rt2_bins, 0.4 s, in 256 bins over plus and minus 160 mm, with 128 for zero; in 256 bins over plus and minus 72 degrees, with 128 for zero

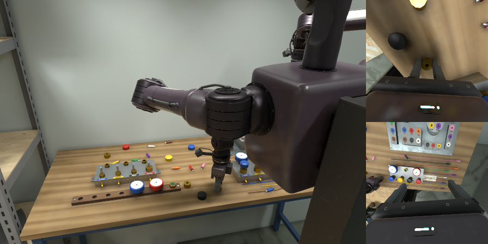R 405 -315 344, 0 0 -100, 0 -100 0, 110. L 320 72 15, 1 0 -100, 76 -65 0, 29. Base. Camera -369 511 673, 84 -34 -42, -38 -93 1

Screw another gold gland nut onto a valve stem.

0 128 128 128 128 128 128 0 128 128 169 128 128 128 202 128 128 128
